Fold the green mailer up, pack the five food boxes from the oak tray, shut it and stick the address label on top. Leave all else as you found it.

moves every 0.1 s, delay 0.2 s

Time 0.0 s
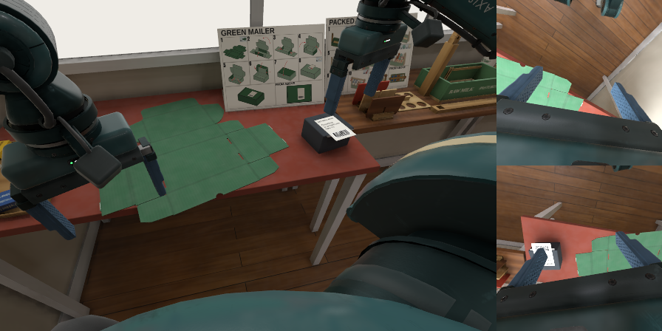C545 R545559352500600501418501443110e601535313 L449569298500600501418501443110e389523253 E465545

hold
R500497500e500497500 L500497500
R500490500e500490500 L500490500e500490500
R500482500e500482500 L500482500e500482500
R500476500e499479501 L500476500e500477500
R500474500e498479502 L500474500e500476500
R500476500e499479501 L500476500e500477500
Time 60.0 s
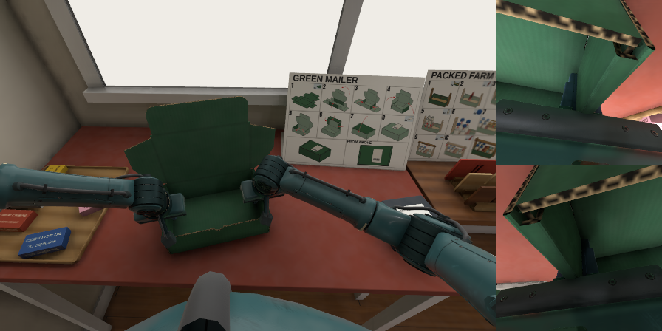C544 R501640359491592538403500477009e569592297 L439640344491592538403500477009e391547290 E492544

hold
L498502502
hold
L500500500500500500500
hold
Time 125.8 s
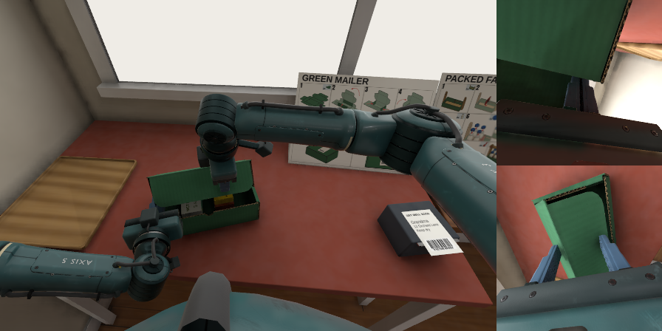C544 R480602348494593536518536408061e557555319 L438617343476519595403503475002e386569279 E492544

R498499513505501501500
R500499505501501500500
R501501495495501499500
R503503487493500499489e502499500
R503503484495500500500e504499500
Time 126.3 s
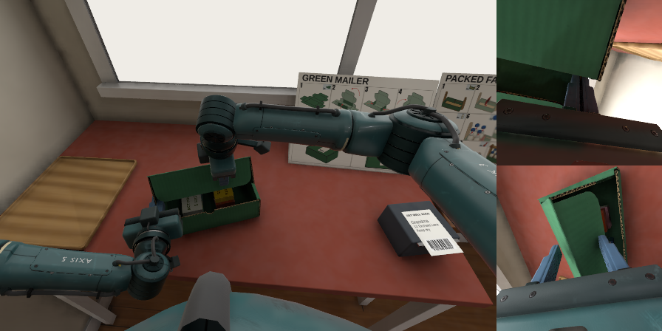C544 R479603352493592538518539410060e557555319 L438617343476520595403503475002e386569279 E492544

R503501488497501500500
R502502493
hold
hold
hold
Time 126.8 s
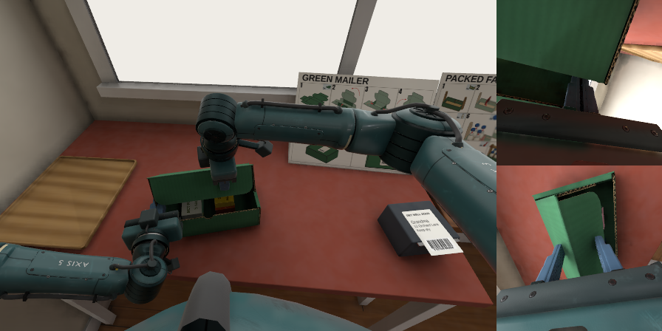C544 R480603347494595532517533407050e557555319 L439617342480519596402505478002e386569278 E492544

hold
L499500501500499500510
hold
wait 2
L503500494
L507501482
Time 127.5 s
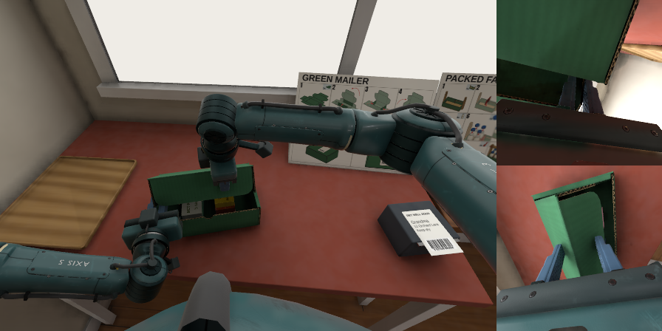C544 R480603347494595532517532407050e557555319 L438617343479519596403505478012e386569279 E492544

L509502471e502508497
L509501464
L499500466e493512484
L482499473e480504474
R500503502502500500500 L469494484496499499500e471486473
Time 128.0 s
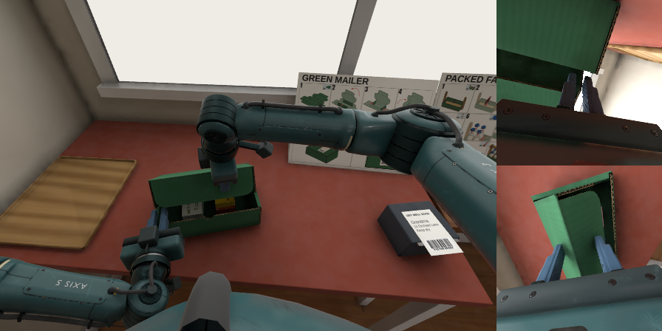C544 R480603347494595532517532407050e557555319 L442618330479519596403505478012e386572277 E492544

R499506506506499501500 L466486493489498498500e467469476
R500512505510499502500 L471478504483498497518e469460479
R501516500514499503500 L478471514481499496500e476456484
R502518495516500503500 L487474515485500497500
R502518494516500504500 L495485508
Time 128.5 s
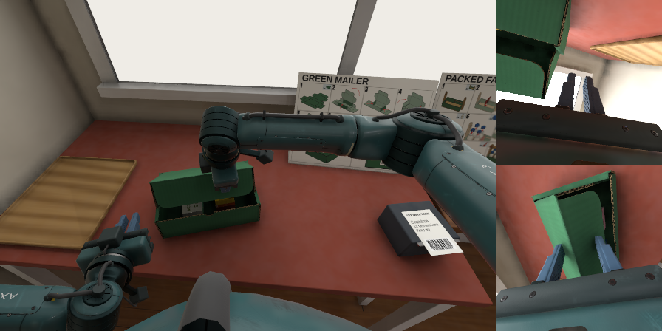C544 R480606348492591541518541411050e559556318 L427611326478536591403504475019e373564265 E492544

R502519495516500504500
R502519496516500503500
R502516495508500502500
R501509495495500499500
R501503495486501497500
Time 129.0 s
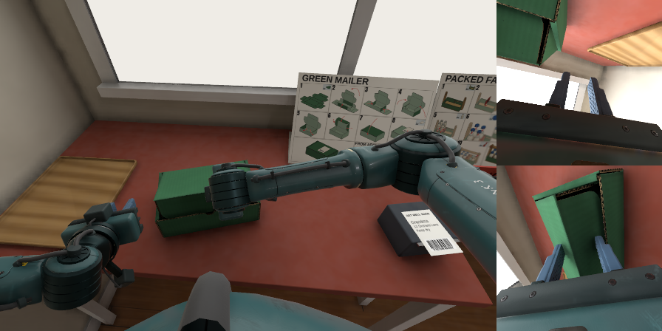C544 R481614345487577563515564425050e562563316 L425605329479545587403503475030e369555262 E492544

R501501494483501496500
R501504491483500497512
R502507490484500497500
R502512490485500497524
R501517493488500497500
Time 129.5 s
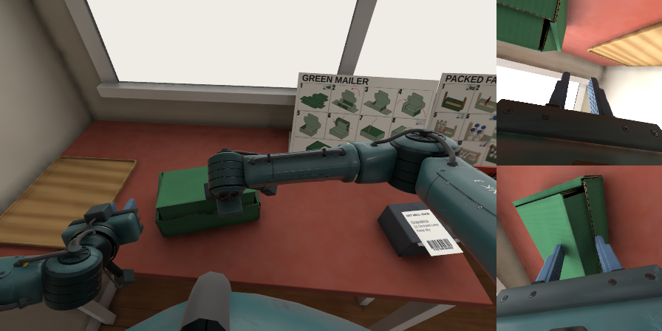C544 R481617342491589545517545413055e561563316 L425605329479545587403503475030e369555262 E492544

R501518496492500498500
R500515498
R500511499498500500500
R500509500
R500507500
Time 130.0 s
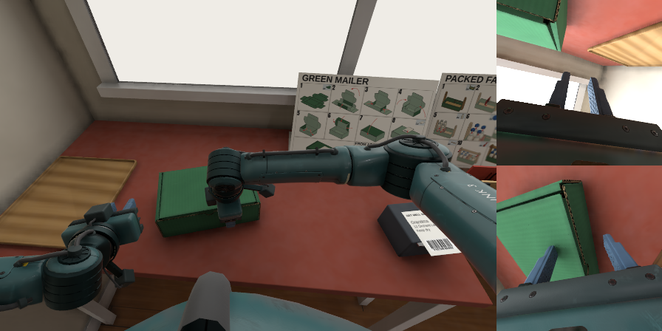C544 R482625339494595531518531407074e560566316 L425605329479545587403503475030e369555262 E492544

hold
R500495500
R500480500e502488504
R500466501e502481506
R500460501e502480506
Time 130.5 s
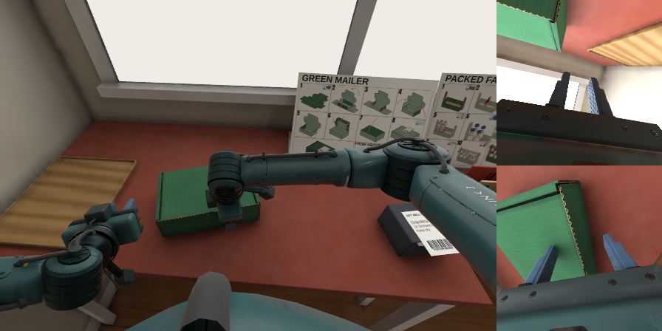C544 R482626339494595530518531407074e560567315 L425605329479545587403503475030e369555262 E492544

R500469500e501486504
Re500493502
R500497500
hold
hold
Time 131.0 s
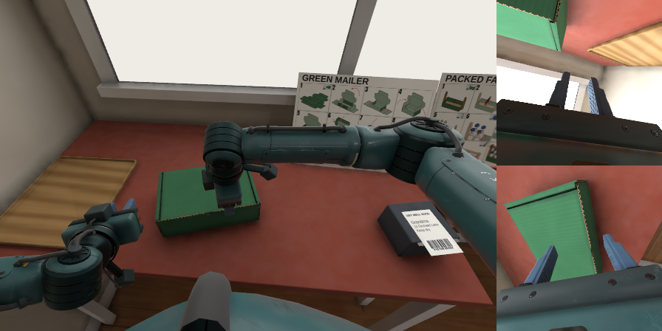C544 R482611339494595530518531407074e560559317 L425605329479545587403503475030e369555262 E492544

R522497502513498505470
R544494503525496509500
R556492501530495512500
R554491500530495512500
R552490499530496512500
R551490498530496512500
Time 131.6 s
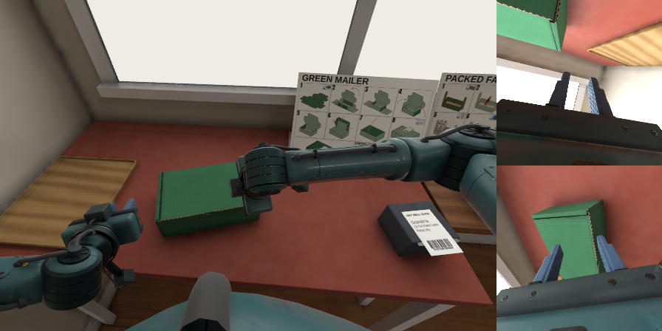C544 R494609339485585550518552417056e580560312 L425605329479545587403503475030e369555262 E492544

R547491496528496511500
R544492494526497510500
R543494491521497508500
R548498487513498504500
R552502483506499502500
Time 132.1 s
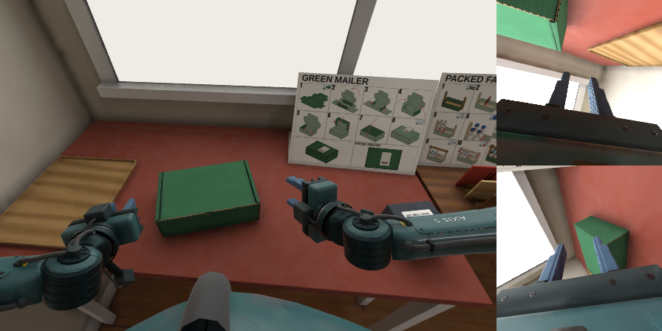C544 R522604337466540585507591460044e612561284 L425605329479545587403503475030e369555262 E492544

R553504480
R553505479502500501500
R552505478
R552505477502500500500
R552505476502499501500e502470465
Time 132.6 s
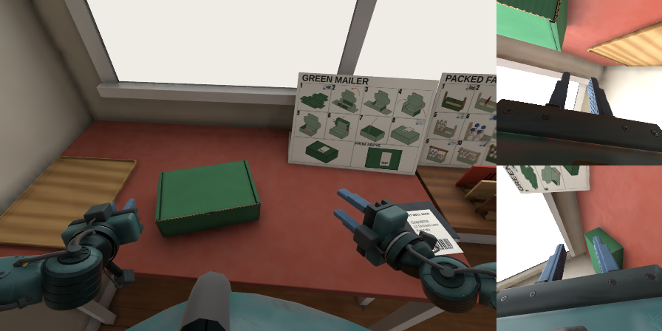C544 R548604328462528588504596472044e626546258 L425605329479545587403503475030e369555262 E492544

R552505476502499501500
R551505477502500501500
R551506476502500501500
R551506476502500501500
R551505476502500501500
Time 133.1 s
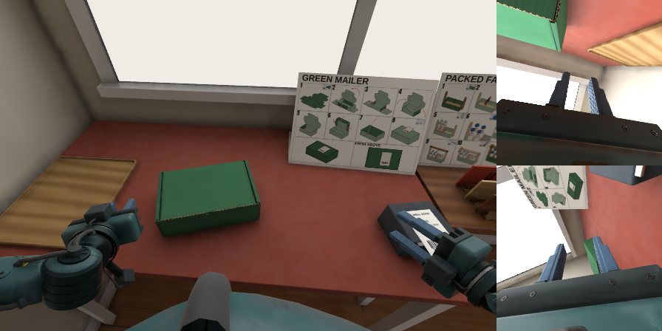C544 R575607315461525589504597475044e627530241 L425605329479545587403503475030e369555262 E492544

R551505477502500501500
R551506477502500501500
R551506476502500500500e501505501
R543505480502500500500
R524502489
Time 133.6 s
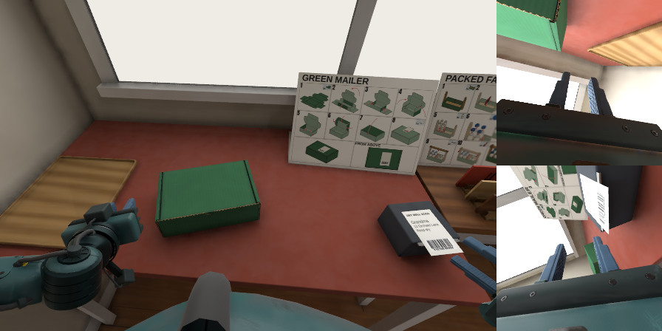C544 R602610302460521589502597478044e627525239 L425605329479545587403503475030e369555262 E492544

R507501497
hold
R500500501500500500500
hold
hold
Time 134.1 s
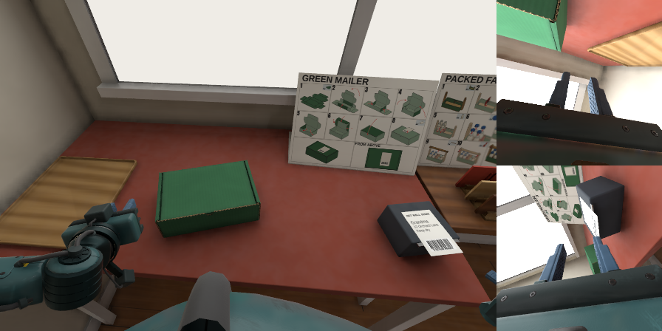C544 R613612297460520590502598479044e627527239 L425606329479545587403503475030e369555262 E492544

R495517508500500500496
R490532516500500500482
R488531522
R490520522
R490509522
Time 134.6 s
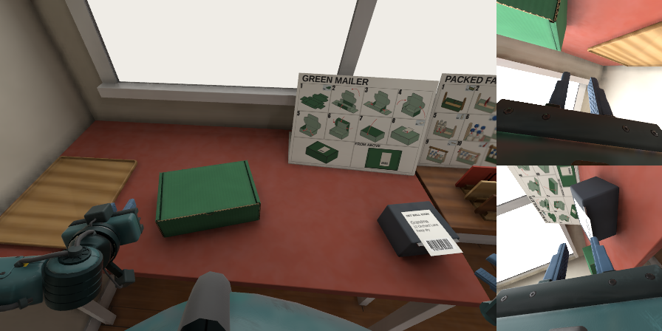C544 R611618300460519589502598479031e628533244 L425606329479545587403503475030e369555262 E492544

R490504521500500500474 L500500500
R493501516
R496500510
R498500504
hold
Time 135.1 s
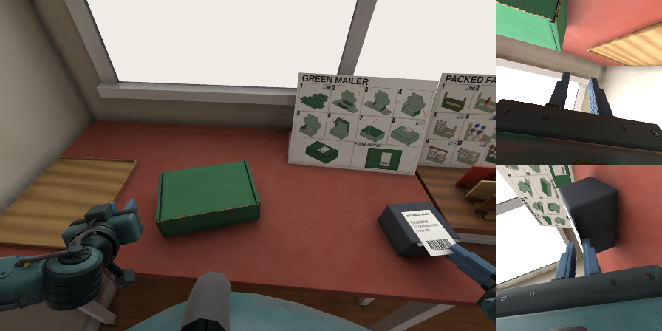C544 R607624311460519590502598480008e628539249 L425606329479545587403503475030e369555262 E492544

hold
R499498502
R499493501
R499484499
R499476496
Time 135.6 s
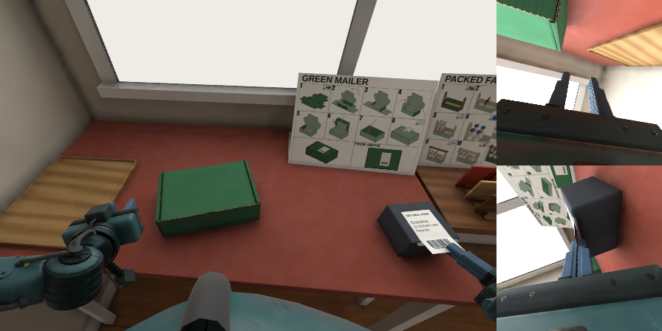C544 R606623312460519590502598480000e628539249 L425606329479545587403503475030e369555262 E492544

R499465486e497468470
R496458481
R480464488
R462477501500499500500
R451489512
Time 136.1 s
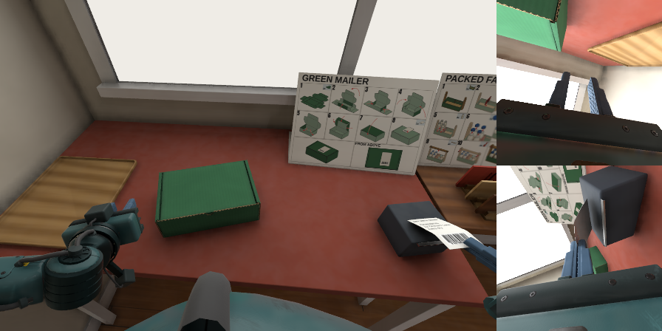C544 R606609307460520590502598479000e626526237 L425606329479545587403503475030e369555262 E492544

R449496517500498500500
R447500518
R447500518500498500500
R447500517
R447500517500498500500
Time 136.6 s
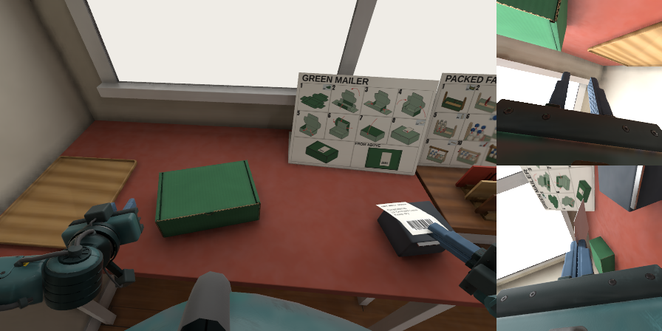C544 R585602311459520589503598479000e626525236 L425605329479545587403503475030e369555262 E492544

R448500518
R448500518
R448500517500499500500
R448501517499498500500
R448500517
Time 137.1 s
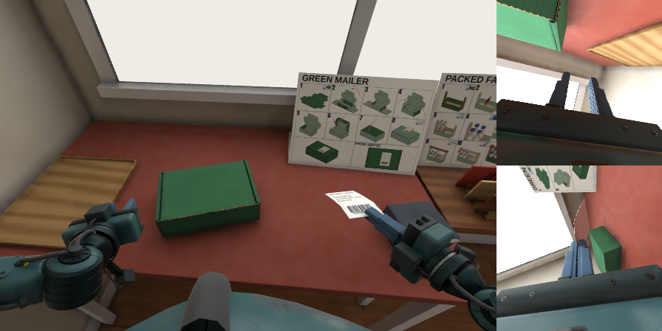C544 R555602322457519588503598480000e628540251 L425605329479545587403503475030e369555262 E492544

R447500518500499499500e479534551
R447501517500498499500
R448500518 L502500503498500499494
R448500517500499500500 L513501514490500498500
R448500518500499500500 L526502525481501496500
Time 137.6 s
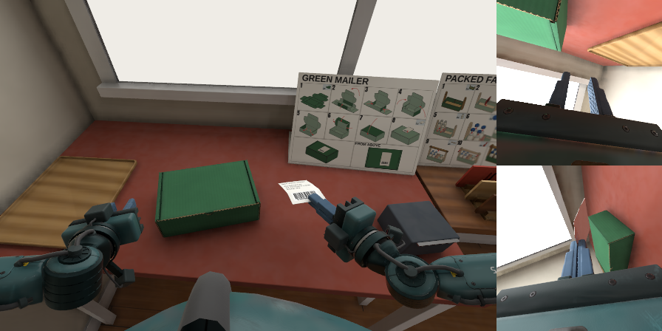C544 R527602331454520587503598480000e619558275 L425605329479545587403503475030e369555262 E492544

R448501518e457520540 L534502531476502495500
R448500518500498500500e455516536 L535501531475502495500
R448499517e454513532 L535500530475501495500
R448500517500499500500e453513527 L535500529474501495500
R449504517500499500500e453511523 L535499529474501494500
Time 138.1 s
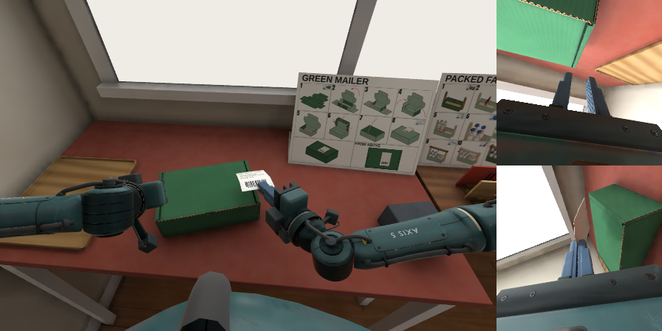C544 R503602340453520586504598480000e598570296 L436606339483567572403502476024e378550277 E492544

R453509516500498500500 L535499529475501494500
R468518510 L535499529476501494500
R485527504 L534498528476502495500
R498526499 L529497525479502496500
R501519496 L525497521482501496500
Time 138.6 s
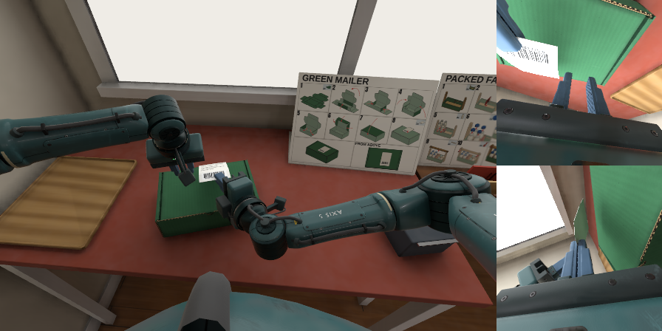C544 R476606349451519585504598480000e576577306 L457606356493595531403500477024e400546296 E492544

R501515495 L521498518485500497500
R501515495e498505497 L513499512490500498500
R502514496e498504498 L505500505
R501510498
hold
